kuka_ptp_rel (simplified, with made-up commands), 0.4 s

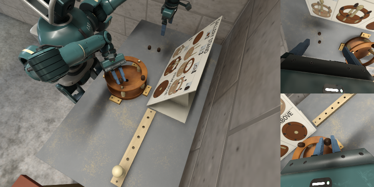R joints 132 13 -107 126 -87 91 -45, 371 -73 184, 55 -32 -77, -49 -87 2, 23. L joints 122 57 -99 91 -72 108 -144, 449 329 251, -1 0 -100, 0 -100 0, 110. Torso joints 421. Base. Camera 637 -426 820, -20 45 -87, 90 44 2

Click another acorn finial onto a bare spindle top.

R: PTP_REL {A1 -2.10, A2 -1.43, A3 -2.72, A4 0.75, A5 -3.07, A6 -1.76, A7 2.73}
R: GRIP(0.1)
